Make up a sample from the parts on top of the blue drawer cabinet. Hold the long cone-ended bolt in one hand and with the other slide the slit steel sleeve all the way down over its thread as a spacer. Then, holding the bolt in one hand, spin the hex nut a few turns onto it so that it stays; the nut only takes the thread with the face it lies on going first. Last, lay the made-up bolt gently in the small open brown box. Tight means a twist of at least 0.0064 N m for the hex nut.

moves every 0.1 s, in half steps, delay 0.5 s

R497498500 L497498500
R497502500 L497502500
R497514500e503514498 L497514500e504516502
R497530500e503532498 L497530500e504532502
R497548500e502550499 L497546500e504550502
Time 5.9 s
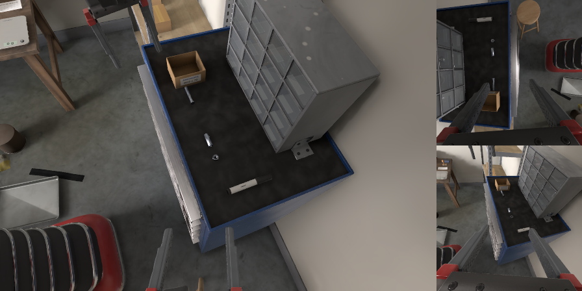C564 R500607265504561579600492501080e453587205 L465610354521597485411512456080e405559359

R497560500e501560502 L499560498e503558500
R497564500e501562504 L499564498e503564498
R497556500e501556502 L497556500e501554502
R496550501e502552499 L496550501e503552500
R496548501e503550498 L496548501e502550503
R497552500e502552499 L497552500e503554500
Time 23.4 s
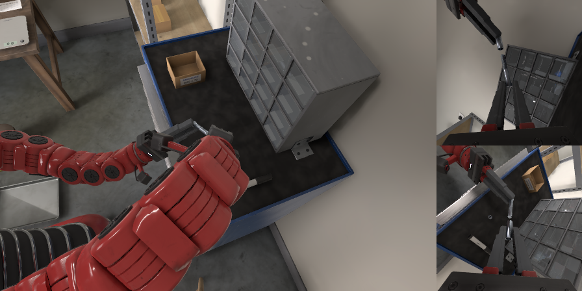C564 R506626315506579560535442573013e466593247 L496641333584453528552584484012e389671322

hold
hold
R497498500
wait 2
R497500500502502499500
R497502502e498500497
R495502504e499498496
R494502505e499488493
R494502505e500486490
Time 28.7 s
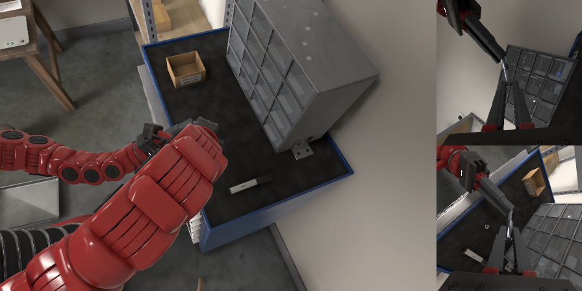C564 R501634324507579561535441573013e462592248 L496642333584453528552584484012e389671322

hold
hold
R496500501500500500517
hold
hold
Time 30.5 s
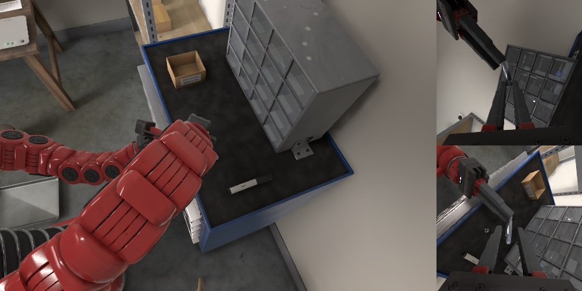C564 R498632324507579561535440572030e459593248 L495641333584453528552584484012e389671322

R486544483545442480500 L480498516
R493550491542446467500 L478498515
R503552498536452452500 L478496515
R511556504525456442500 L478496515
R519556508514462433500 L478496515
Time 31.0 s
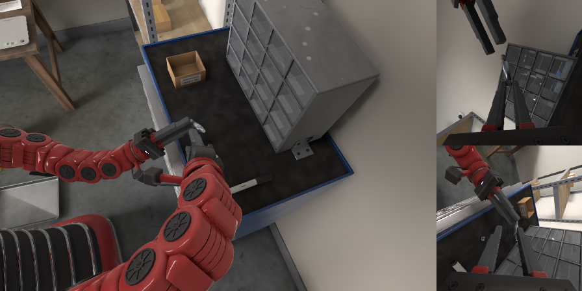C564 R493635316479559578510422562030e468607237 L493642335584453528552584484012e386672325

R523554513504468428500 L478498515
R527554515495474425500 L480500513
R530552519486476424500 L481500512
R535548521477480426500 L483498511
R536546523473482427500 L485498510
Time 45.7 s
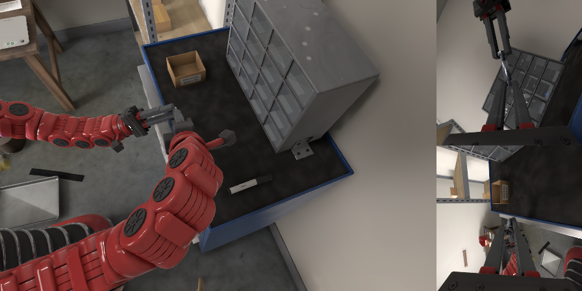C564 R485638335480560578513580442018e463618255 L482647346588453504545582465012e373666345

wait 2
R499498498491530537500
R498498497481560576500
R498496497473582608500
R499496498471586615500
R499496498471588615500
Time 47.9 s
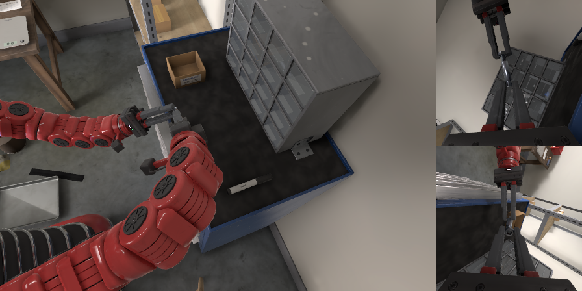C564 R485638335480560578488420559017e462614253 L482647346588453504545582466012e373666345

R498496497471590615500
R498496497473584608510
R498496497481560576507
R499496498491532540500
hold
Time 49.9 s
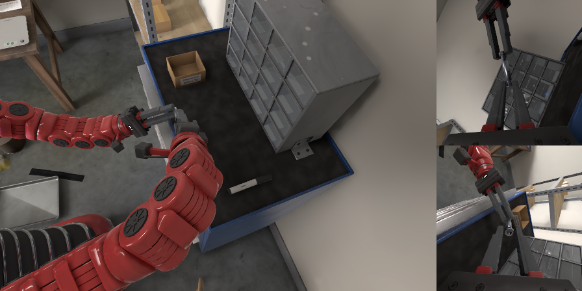C564 R486638334481559578492420559024e462615252 L482647346588453504545582465012e373666345

R497498500529414388500
R499498498529416388500
R497498500529414388500
R497498500529414388500
R499498498529414388500
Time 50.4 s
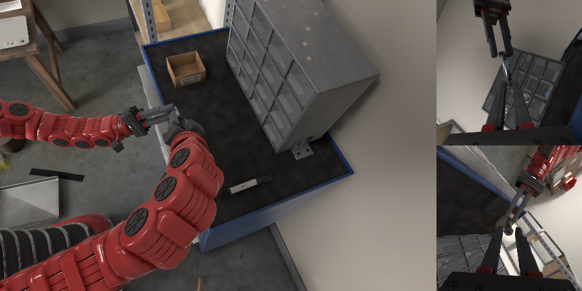C564 R485638335480559578410457510024e463617254 L482648346588453504545582465012e373666345

R496498498527420395490
R498498497519444427500
R497498500510472461500
R497496500
hold
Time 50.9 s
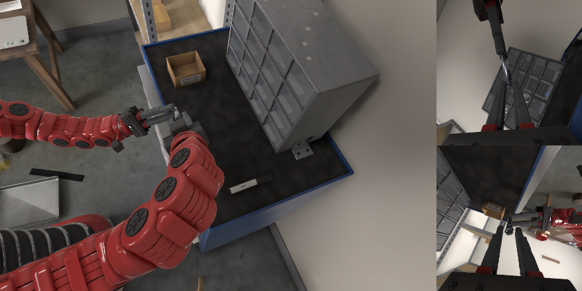C564 R485638335480559578423540449024e463617255 L482648346588453504545582465012e373666345

hold
R499496498500500500496
R499496498498506507500
R497498500490530539500
R497498500481558576500
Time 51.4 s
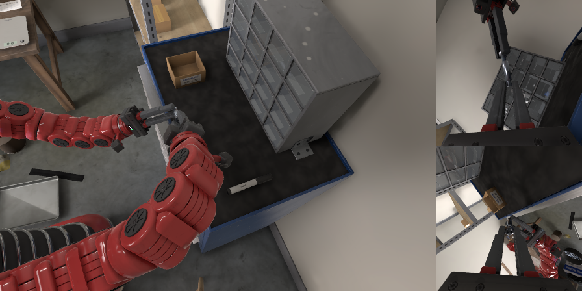C564 R485638335480560578455565439017e463618255 L482647347588453504545582465012e373666345

R497498500474580602500
R499496498471586612500
R499498498471588615500
R497498500471590615500
R497498500471590615500
R497498500472590616500
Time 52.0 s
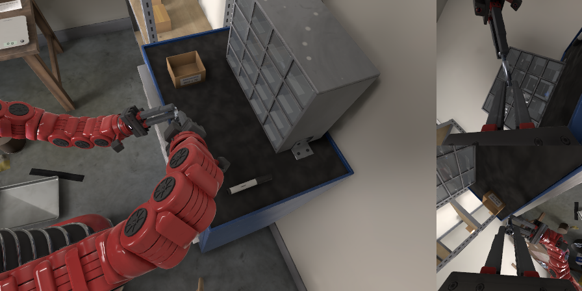C564 R485638335480560578435551444017e463618255 L482648347588453504545582465012e373666345

R497498500472588616500
R499498498472588616500
R497496500471588615500
R497496500471590615500e504480489
R497496500471590615500
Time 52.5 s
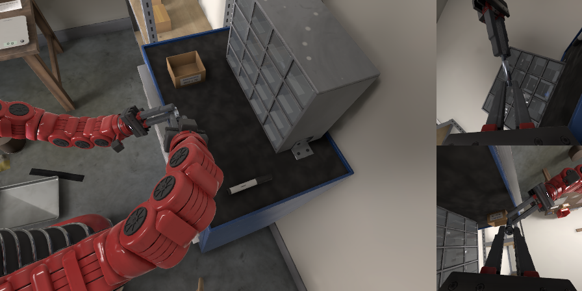C564 R485638335480560577409460508017e462616254 L482647347588453504546582465012e373666345

R497496500471590615500
R497496500471588615500
R497496500471588615500
R497496500474590615500e506454472
R496496498472590614500
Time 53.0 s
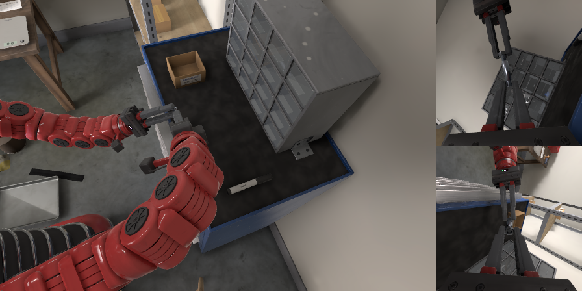C564 R485638335480560577493420560017e462613252 L482647347588453504546582465012e373666345

R498496497471590615500
R498496497471588615500
R498498497471588615500e505448496
R499496498471584609510e504460502 Le503496498
R499496498479560577507
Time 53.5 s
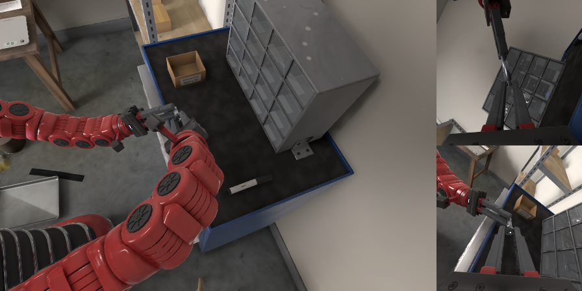C564 R485638335480560578585471544017e463605248 L482647347588452504546582465012e373666345

R499496498
hold
R496498498501496494500
R496498498510470461500
R497498500520442425500
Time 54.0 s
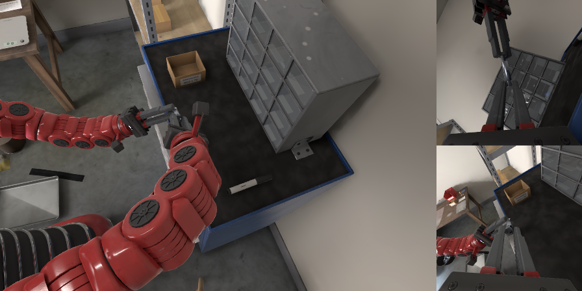C564 R485639335480560578582553481027e464594246 L482647346588453504545582466012e373666345

R499496498526422398500
R499500498529416388500
R499500498530414387500
R499502498530412387500
R497500500530412387500
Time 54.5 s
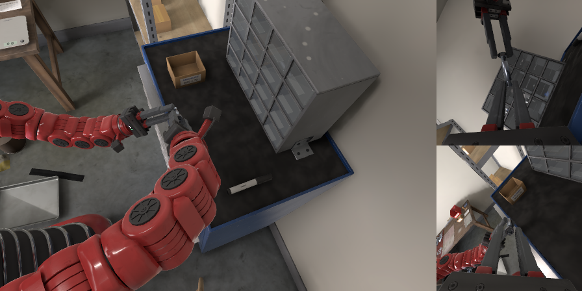C564 R485638335480560578579556477024e463594246 L482647346588453504545582465012e373666345

R497502500529412385500
R496502501529412385500
R496500501529412385500
R497498500528412386500
R496500501528412386500
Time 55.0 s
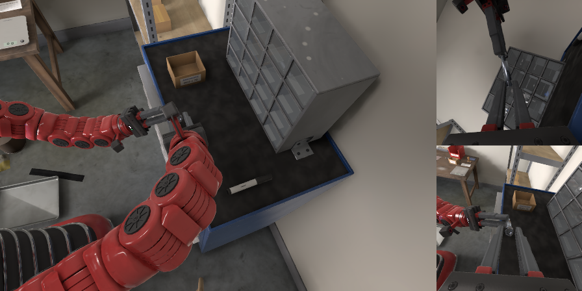C564 R485638335480560578590480538024e462608249 L482647346588453504545582465012e373666345

R497498500528412386500
R497498500529412385500
R497496500529412385500
R499498498530412387500
R499498498529414388500
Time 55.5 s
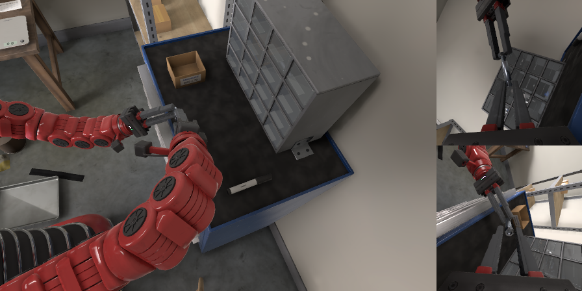C564 R485638335480559578506421561024e462615253 L482647346588453504545582465012e373666345

R499498498528414386500
R496498498529414385500
R496498498529414385500
R497498500529412385500
R499498498527418392490
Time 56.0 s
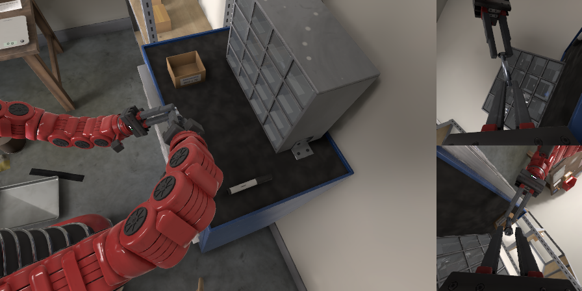C564 R485638335480559578410457510024e463617254 L482647346588453504545582465012e373666345

R499496498519442424500
R497496500510470461500
hold
hold
R499498498500500500496
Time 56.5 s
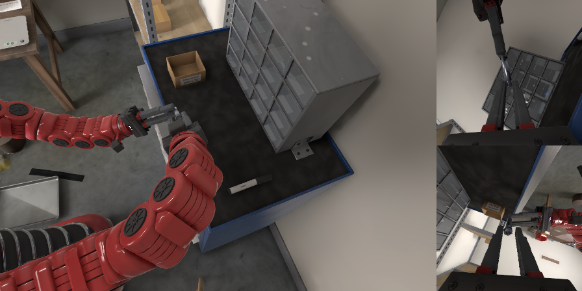C564 R485639335480560578424541449024e463618255 L482647346588453504545582465012e373666345

hold
hold
R499496498490530539500
R497496500479560577500
R497496500473584608500
R497498500472588614500
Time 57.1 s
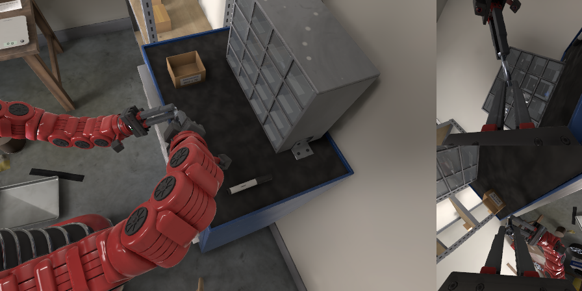C564 R485638335480560578448560440017e463618255 L482648347588453504545582465012e373666345

R497498500471588615500
R499498498471588615500
R497496500471588615500
R496498498471590615500
R496498498472590616500
R497498500472588616500
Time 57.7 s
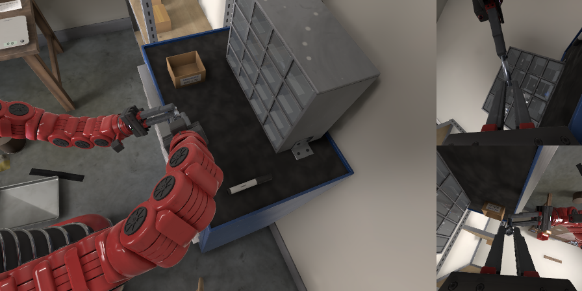C564 R485638335480560578407513466017e462618255 L482647347588453504546582465012e373666345

R499498498472588616500
R499496498471588615500
R499496498471590615500
R497496500471590615500
R497496500472590616500e504476482
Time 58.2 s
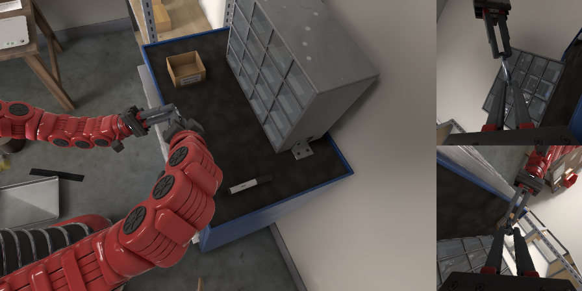C564 R485639335481560578440430539017e462617254 L482648346588453504545582466012e373666345

R499498498472588616500
R498496497472588614500
R498496497472588614500
R496496498471590615500
R497496500471590615500
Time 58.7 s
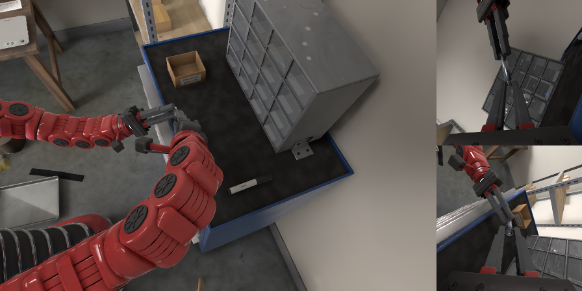C564 R485639335480560577544435562017e462613253 L482647347588453504545582466012e373666345

R496498498469590616500
R498496497471584609510
R498496497481560576507
R499496498490530539500
hold
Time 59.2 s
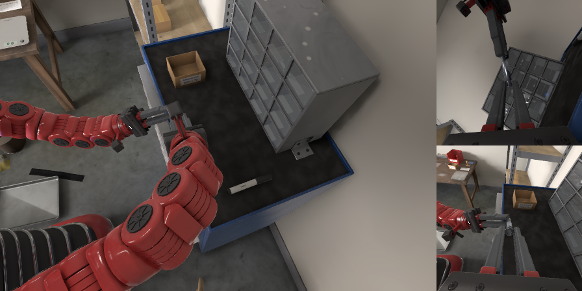C564 R485639335480560578597504522017e463606248 L482647347588453504546582466012e373666345

R499496498501496494500
R497496500510470461500
R496496498521442423500
R497496500528420396500
R499500498529412385500
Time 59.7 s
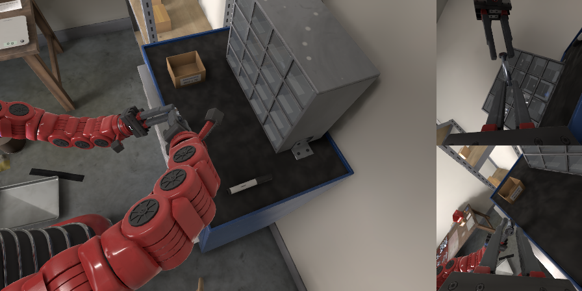C564 R485639335480559578569565468026e463595246 L482647346588453504545582465012e373666345

R499502498531410384500
R496504498529410385500
R496504498529410385500
R497502500531410384500
R496502501531410384500
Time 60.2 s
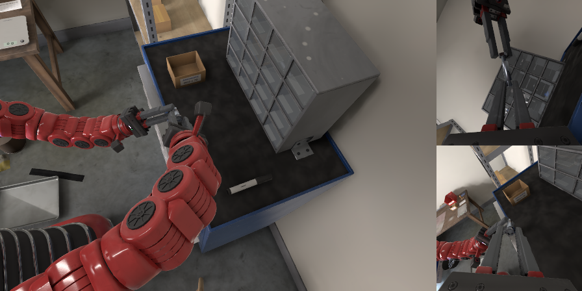C564 R485638335480560578596529502024e463604248 L482647346588453504545582465012e373666345

R496500501530410382500
R496500501528412384500
R496500498529412385500
R499498498529412385500
R497498500529410385500
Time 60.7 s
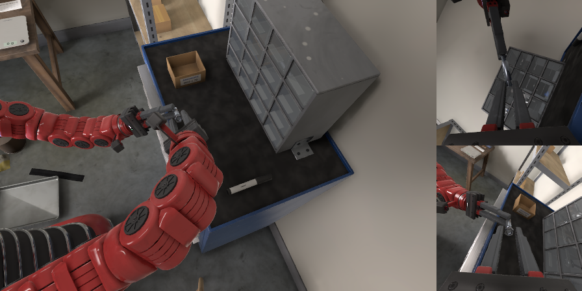C564 R485638335480559578561445557024e462614252 L482647346588453504545582465012e373666345

R497498500528410384500
R497498500528410384500
R497498500531412384500
R496498498531412384500
R498500497531412384500
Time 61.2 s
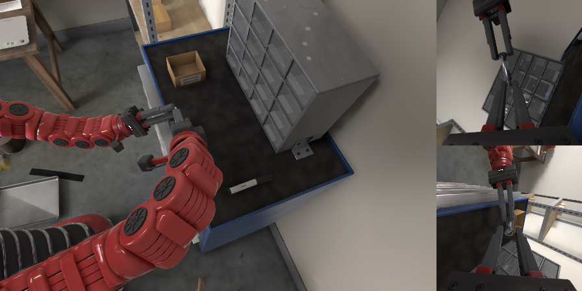C564 R485639335480559578457423548024e462617254 L482648347588453504545582465012e373666345

R496498498528412384500
R499496498528412384500
R499496498529416391490
R500496500521440423500
R499498498
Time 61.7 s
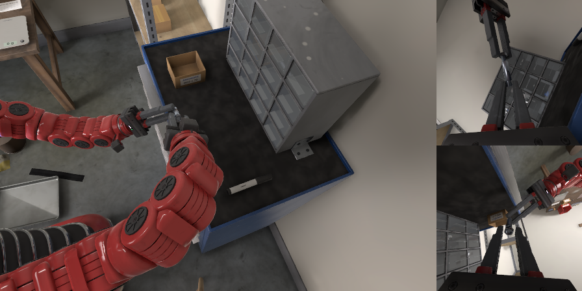C564 R485639335480559578402488484024e463618255 L482648347588453504545582465012e373666345

R499498498503492488500
hold
R497496500500500500493
R497496500500500500504
hold
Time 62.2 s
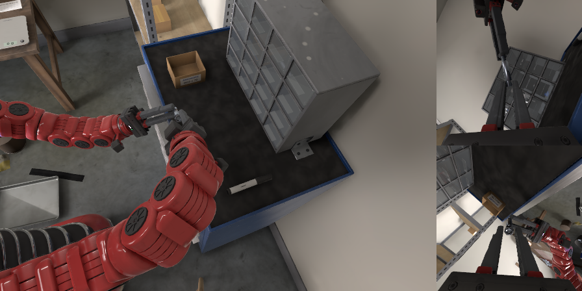C564 R485639335480560578445559441019e463618255 L482648347588453504545582465012e373666345

R499498498
hold
hold
hold
R497498500490530539500
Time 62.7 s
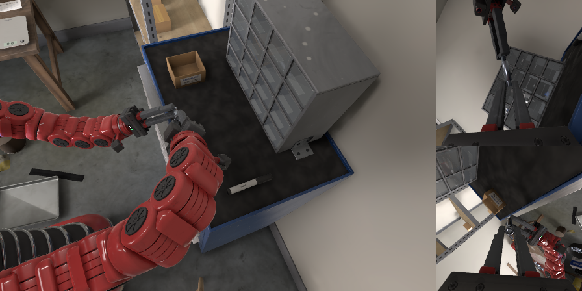C564 R485639335480560578447560440019e463618255 L482648347588453504545582465012e373666345

R497498500479560577500
R497498500472582606500
R499498498471588612500
R499498498471588615500
R497498500471590615500
R499498498472590616500
R497498500471590615500
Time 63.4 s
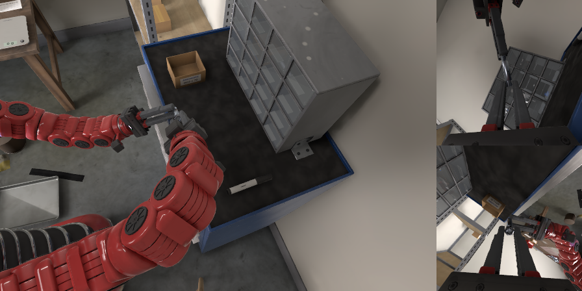C564 R485639335480560577416530455019e463618255 L482648347588453504545582466012e373666345

R497498500471588615500
R497496500471588615500
R496498498472588616500
R497498500472590616500
R497496500472588616500
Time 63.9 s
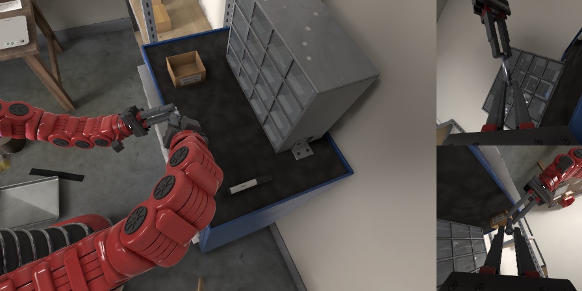C564 R485639335480560578418447520019e462617255 L482648347588453504545582465012e373666345

R497496500471588615500
R497496500471588615500e502476486
R497496500471590615500
R496496498471590615500
R499496498471590615500e504462479
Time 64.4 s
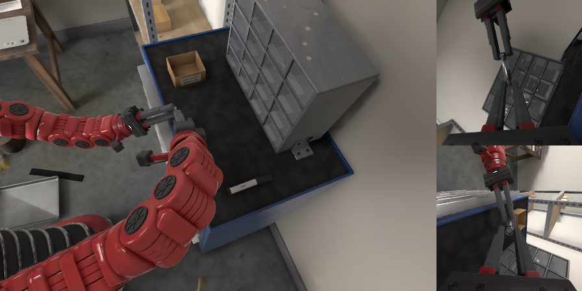C564 R485639335480560578512423563019e462616254 L482648347588453504546582465012e373666345

R497496500474590615500
R498496497471588615500e507438477
R498496497471588615500
R498498497471584609510
R499498496479560577507
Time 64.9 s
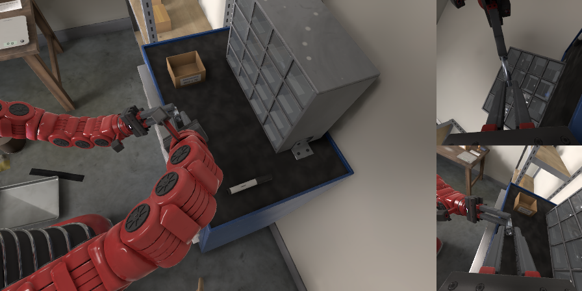C564 R485639335480560577589478540019e462611252 L482647347588453504546582465012e373666345

R499496496490532539500
hold
hold
hold
R499498498501494492500
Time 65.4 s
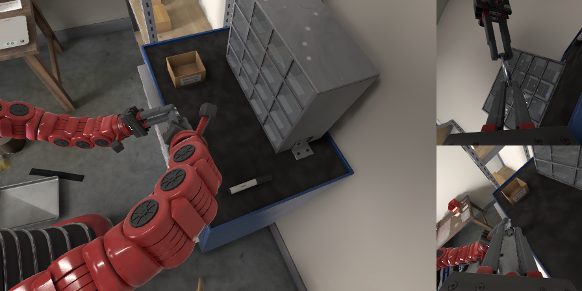C564 R485639336479559578573562472028e464597247 L482647346588453504545582465012e373666345

R497498500509470460500
R497496500519442424500
R497498500528420396500
R499498498530412387500
R500502497531412384500
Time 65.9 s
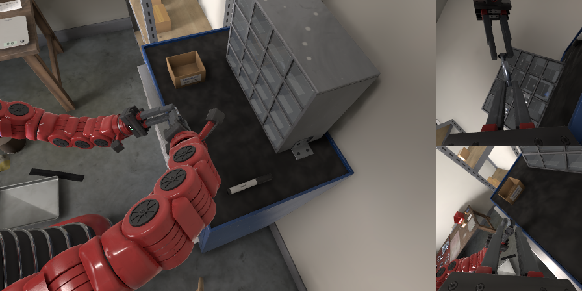C564 R485639335480559578570565469024e463596246 L482647346588453504545582465012e373666345

R497502500529412385500
R494502499529410385500
R494502499529410385500
R494500499530410382500
R497498500530410382500
